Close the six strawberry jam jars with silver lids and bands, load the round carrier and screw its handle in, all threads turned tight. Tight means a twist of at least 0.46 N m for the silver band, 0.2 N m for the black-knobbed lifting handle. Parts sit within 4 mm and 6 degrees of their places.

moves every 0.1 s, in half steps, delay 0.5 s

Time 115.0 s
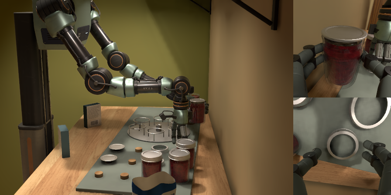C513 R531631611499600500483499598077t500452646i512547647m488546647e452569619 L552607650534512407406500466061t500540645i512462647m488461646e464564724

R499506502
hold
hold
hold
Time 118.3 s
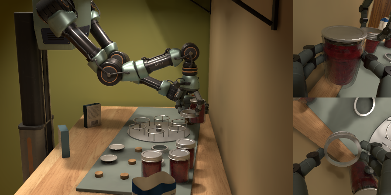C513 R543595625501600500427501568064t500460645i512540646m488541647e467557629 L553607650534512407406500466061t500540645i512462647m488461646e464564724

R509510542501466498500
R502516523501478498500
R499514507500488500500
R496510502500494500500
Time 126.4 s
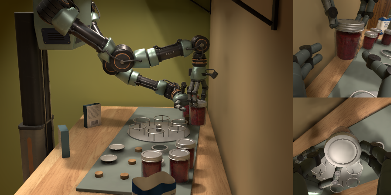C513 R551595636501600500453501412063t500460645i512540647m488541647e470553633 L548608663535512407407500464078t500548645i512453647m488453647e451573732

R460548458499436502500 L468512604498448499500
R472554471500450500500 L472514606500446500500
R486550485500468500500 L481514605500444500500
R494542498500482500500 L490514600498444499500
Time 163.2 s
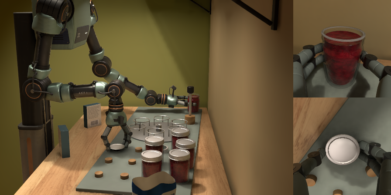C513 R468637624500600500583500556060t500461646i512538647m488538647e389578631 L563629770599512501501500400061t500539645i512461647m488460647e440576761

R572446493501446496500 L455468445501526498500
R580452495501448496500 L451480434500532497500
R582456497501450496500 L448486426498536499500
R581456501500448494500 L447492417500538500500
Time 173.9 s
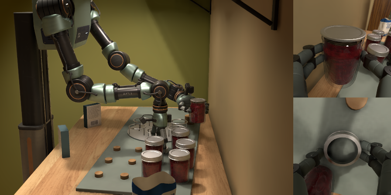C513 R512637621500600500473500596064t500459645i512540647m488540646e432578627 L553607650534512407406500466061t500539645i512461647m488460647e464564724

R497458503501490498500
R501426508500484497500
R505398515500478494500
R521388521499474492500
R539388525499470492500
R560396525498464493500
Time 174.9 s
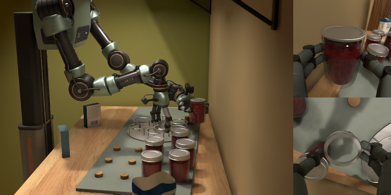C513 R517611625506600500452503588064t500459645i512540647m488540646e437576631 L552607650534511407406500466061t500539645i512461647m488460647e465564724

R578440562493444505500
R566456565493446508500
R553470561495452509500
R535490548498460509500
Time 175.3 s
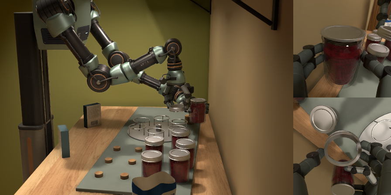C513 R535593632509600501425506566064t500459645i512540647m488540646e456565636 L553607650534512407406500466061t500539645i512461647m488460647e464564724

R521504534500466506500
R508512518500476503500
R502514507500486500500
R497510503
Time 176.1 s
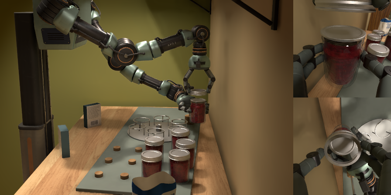C513 R554586650500600499401500512064t500459645i512540647m488540646e476543643 L553607650534511407406500466061t500539645i512461647m488460647e464564724

R496506499
R496514499
R496518502498500499500
R496520502
R497520500
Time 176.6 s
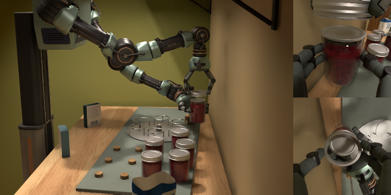C513 R554586650500600499401500512064t500459645i512540647m488540646e476543643 L553607650534511407406500466061t500539645i512461647m488460647e464564724

R498516499
R496510499
R496506499
hold
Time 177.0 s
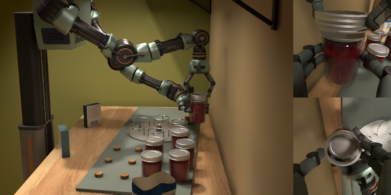C513 R554590650501600498401501512064t500459645i512540647m488540646e475544643 L553607650534511407406500466061t500539645i512461647m488460647e464564724

hold
R497500500500504500500
R497500500500524500500
R498500499498548499500
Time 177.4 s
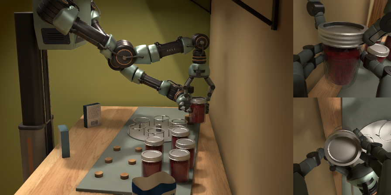C513 R554593650500600498401501512063t500460645i512541647m488539646e474545642 L553607650534512407406500466061t500539645i512461647m488460647e464564724

R498500499498566499500
R496498499500576497500
R496498499500578497500
R496500499501580498500
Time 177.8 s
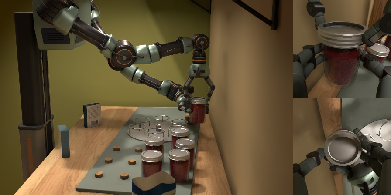C513 R554594650500600499402500520063t500460645i512541647m488539646e475545642 L553608650534512407406499466061t500539645i512461647m488460647e464564724

R496502499501580498500
R496502499500580500500
R497500500500578500500
R497498500500578497500
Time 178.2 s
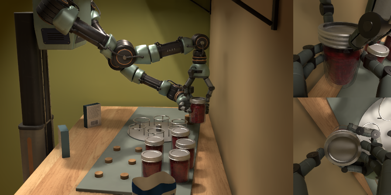C513 R554593650501600498421501561063t500460645i512541647m488539646e475545642 L553607650533512406406499466061t500539645i512461647m488460647e465564724

R496500499500580497500
R494500500501580498500
R494500500501580498500
R496500502500580500500
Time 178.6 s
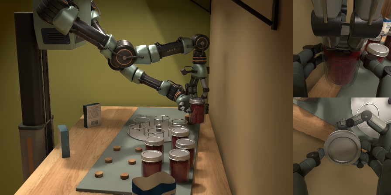C513 R554594650500600498475501597063t500460645i512541647m488539646e475545642 L553608650533512406406499466061t500539645i512461647m488460647e464564724

R496500502500578500500
R496500502501580498500
R496502502503580497500
R496500502501578498500
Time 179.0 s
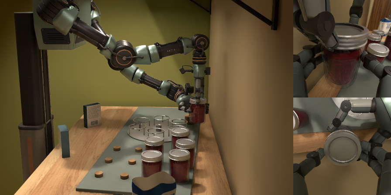C513 R554594650501600498534501594063t500460645i512540647m488539646e474546642 L553607650533512406406499466061t500539645i512461647m488460647e464564724

R496500502501578498500
R496500502500580497500
R496500502500578497500 Lm500532492
R497500503501578498500
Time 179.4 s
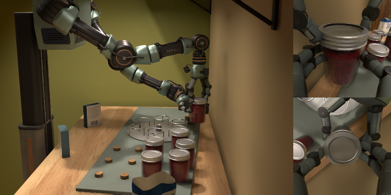C513 R554594650500600499581501559063t500460645i512540647m488539646e474546642 L553607650534512407406500466061t500539645i512461647m488460647e464564724

R499498502501578498500
R499498502500580497500
R497500500500578497500
R497500503500580497500
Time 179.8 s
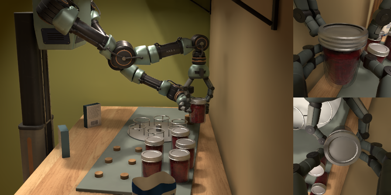C513 R553594650500600498600500504063t500460645i512540647m488539646e474546642 L553607650534512407406500466061t500539645i512461647m488460647e464564724

R499498502500578497500
R499498502501578496500
R499498502501580496500
R499500502501580498500
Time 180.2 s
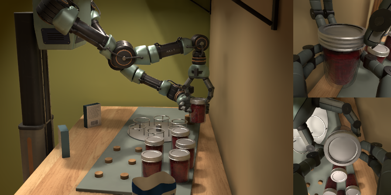C513 R553594650500600498585499447063t500460645i512540647m488539646e474546642 L553607650534512407406499466061t500539645i512461647m488460647e465564724

R500500500501580498500
R500498500500580497500
R499498502500578497500
R499500502500572497500
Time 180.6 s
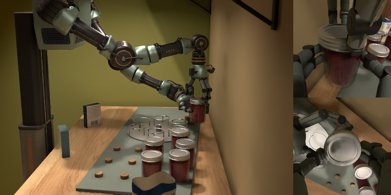C513 R553594650501600499541498409063t500460645i512540647m488539646e474546642 L553607650534512407406499466061t500539645i512461647m488460647e465564724

R500500500500568497500
R500498500498556499500
R500498500500542500500
R498500499501536498500
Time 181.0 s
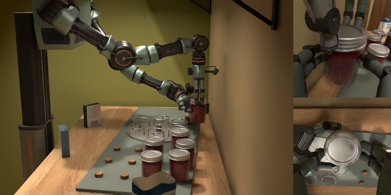C513 R553594650501600499483499402063t500460645i512540647m488539646e474546642 L553607650534512406406499466061t500539645i512461647m488460647e465564724

R498500499500536497500
R498498499498536499500
R498498499498536499500
R497498500500494500500 L496496502500500500500t500466490i500533492m500534491
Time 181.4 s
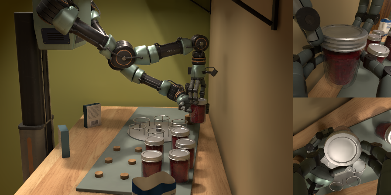C513 R554594650500600498444499417063t500460645i512541647m488539646e474545642 L553607650533512406406499466061t500539645i512461647m488460647e465564724

hold
hold
hold
R496498499
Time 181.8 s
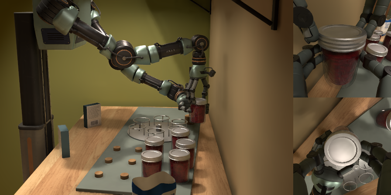C513 R554594650500600498426499433063t500460645i512540647m488540646e474545643 L552607650531512406405499468061t500537644i512459647m488458647e466563724

Lt500474494i500525495m500526495
Lt500491499i500509499m500509499
L497494500t500501500i500499500m500499500
L497492500t500502500i500498500m500498500
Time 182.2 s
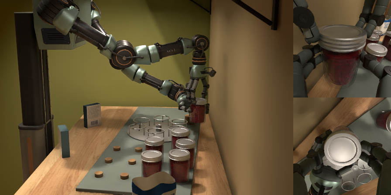C513 R554595650500600498432499427063t500460645i512541647m488539646e474545642 L553607650531512406405499469061t500538644i512460647m488459647e466563724

L496492502t500503500i500497500m500497500
L491498513t500504500i500497500m500497500
L485502527t500508501i500493500m500493500
Rt500528494i500476496m500476495 L473504553m500496500
L462500578500502500500i500498499m500499499
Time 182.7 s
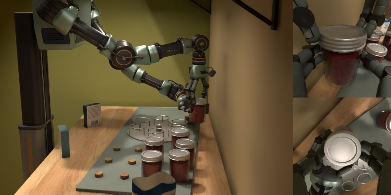C513 R553594650500600498432499427063t500460645i512541647m488539646e474545642 L553607650531512406405499468065t500540645i512458647m488457647e465563724

L450500594500506500500m500501500
L444500599500508500500m500501500
L438502600500510500500
L436502598498512499500
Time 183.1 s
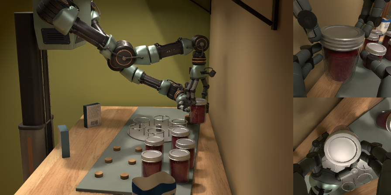C513 R554595650500600498432499427063t500460645i512540647m488539647e474546642 L551607654532512406405499468076t500546645i512453647m488452647e460568727

L438504597498514499500
L438504597500514500500
L440502591500512500500
L445502579498510499500
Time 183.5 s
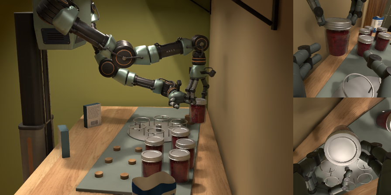C513 R553595650500600498432499427063t500460645i512540647m488539646e474546642 L540608675528513405404499472079t500548646i512453646m488452647e447576740

L455502562498508499500
L465500547500508500500
L475500532
L486498517
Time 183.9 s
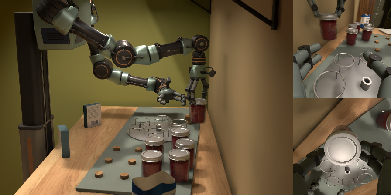C513 R553595650500600498432499427063t500460645i512540647m488539646e474545642 L528609693520513403402499480079t500549646i512453646m488453647e440577752

L493498508
hold
hold
L497498497500502500500
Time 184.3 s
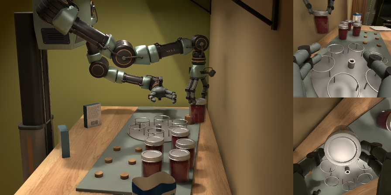C513 R553595651500600498432499427063t500460645i512540647m488539646e474545642 L518609708513513402401499487079t500549646i512453646m488453647e435577763

hold
hold
hold
hold
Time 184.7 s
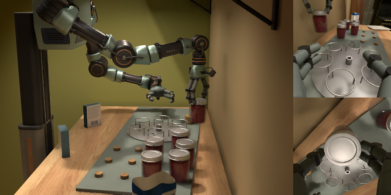C513 R554595651500600498432499427063t500460645i512540647m488539646e474545642 L517609711512512402401499487079t500549646i512453646m488453647e434576765

L497498497
L498498496
hold
hold
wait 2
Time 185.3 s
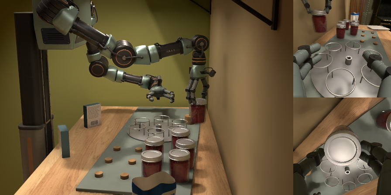C513 R553595651500600498432499427063t500460645i512540647m488539646e474545642 L517610711512512401401499488079t500549646i512453646m488453647e434576765

B499501502
B497501505
B495502508
B494502510
B493503512
B492503514
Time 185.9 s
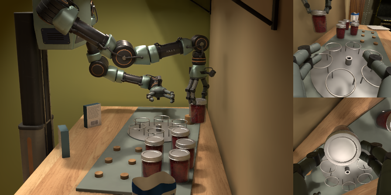C513 R553595651500600498432499427063t500460645i512540647m488539646e474545642 L517610711512512401401499488079t500549646i512453646m488453647e435576765

B492504515
B491504516
B491504517
B491504516
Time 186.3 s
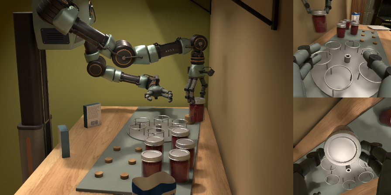C513 R552595656500600498434499425063t500460645i512540647m488539646e473546646 L514610715515512402401499485079t500549646i512453646m488453647e430576767

B491504516
R497496497 B491503516
B491503515
B492503513
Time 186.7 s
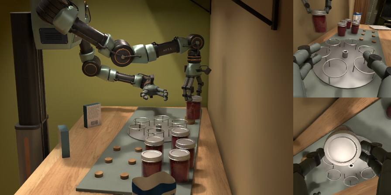C513 R550595666500600498438499422063t500460645i512540647m488539646e471545652 L508610723519512403402499480079t500549646i512453646m488453647e422576770

B494503511
B495502510
B496502507
B497501504
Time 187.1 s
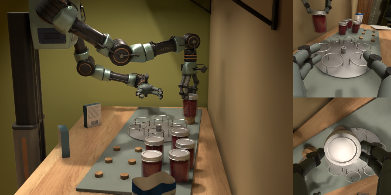C513 R546595675500600498441499419063t500460645i512540647m488539646e469545657 L503610730524512404403499476079t500549646i512453646m488453647e414576773

B499501503
B495502509
B489505520
B484506528
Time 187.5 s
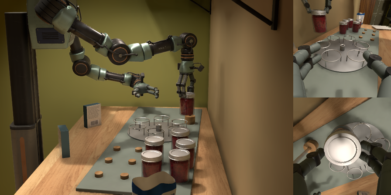C513 R544595681500600498444499417063t500460645i512540647m488539646e467545660 L499610735527512404404499473079t500549646i512453646m488453647e409576775

B487505522
hold
hold
hold
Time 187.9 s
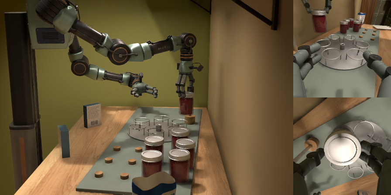C513 R543595686500600499447499415063t500460645i512540647m488539646e466545664 L496610738530513405405499470079t500549646i512453646m488453647e404576777

hold
hold
hold
hold
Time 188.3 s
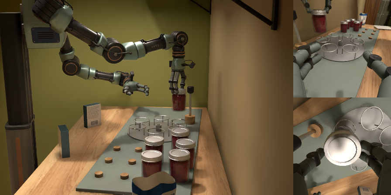C513 R537593695501600498450499413063t500459645i512540647m488539646e463545668 L488609745534512407406500466079t500549646i512453646m488453647e397576778

hold
hold
hold
R501500496
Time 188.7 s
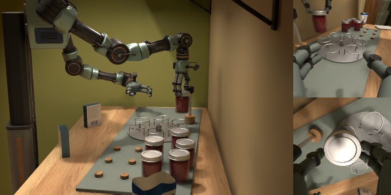C513 R540595693500600498450499414063t500459645i512540647m488539646e463546668 L491610744533513407406499466079t500549646i512453646m488453647e397576778

L497498497
hold
R493494499
R494502495502490501500
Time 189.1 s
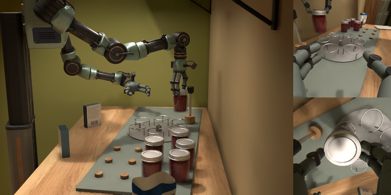C513 R539595694501600498450499413063t500459645i512540647m488539646e463545668 L490610744534512407406499466079t500549646i512453646m488453647e397576778

R496512489503476503500 L498498499
R496524483503464503500
R493532481503460500500
R493530483501468498500
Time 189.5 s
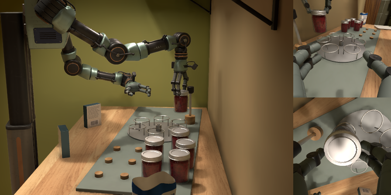C513 R539594694501600498450499413063t500459645i512540647m488539646e463546668 L489610744534512407406499466079t500549646i512453646m488453647e397576778

R494518492500484500500
R495508496500494500500
hold
R498498499
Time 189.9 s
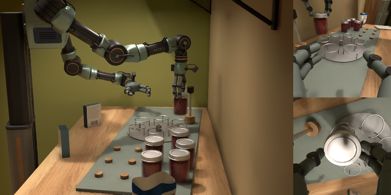C513 R538600691499600500472500404063t500459645i512540647m488539646e462548666 L490610744534512407406499466079t500549646i512453646m488453647e397576778

hold
hold
hold
hold
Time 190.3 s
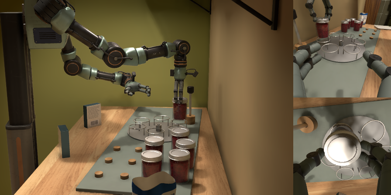C513 R537603690499600500479500402063t500459645i512540647m488539646e462549665 L489610744534512407406499466079t500549646i512453646m488453647e397576778

R495496496
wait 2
R496506499
R494514500
R493524502498500499500
R493532502m500476494
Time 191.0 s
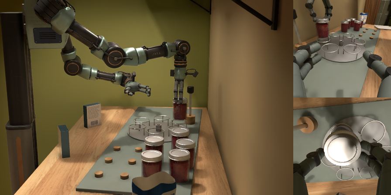C513 R537603690500600500479500402063t500459645i512540647m488539646e462549665 L490610744534512407406499466079t500549646i512453646m488453647e397576778

R494536500
R497534497
R500526497
R498514499
